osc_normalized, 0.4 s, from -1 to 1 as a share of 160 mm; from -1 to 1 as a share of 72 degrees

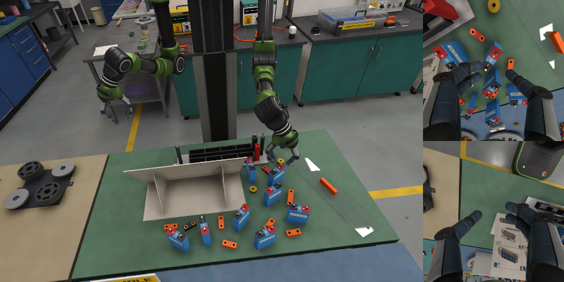R 365 -433 288, 0 0 -100, -36 93 0, 41, tips 0 -29 145, 12 29 146, -12 29 146. L 581 201 155, 0 0 -100, 48 88 0, 41, tips 0 30 146, 12 -28 147, -12 -28 147. Base. Camera 1183 -60 859, -73 0 -69, 7 100 -7

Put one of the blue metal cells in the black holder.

[-0.098, 0.142, 0.079, -0.002, 0.001, 0.151, 0.35, 0.000, 0.000, 0.000, 0.000, 0.000, 0.000, 0.000, 0.000, 0.000, -0.018, -0.017, -0.006, 0.007, -0.001, -0.224, 0.35, 0.000, 0.000, 0.000, 0.000, 0.000, 0.000, 0.000, 0.000, 0.000, 0.000, 0.000, 0.000]
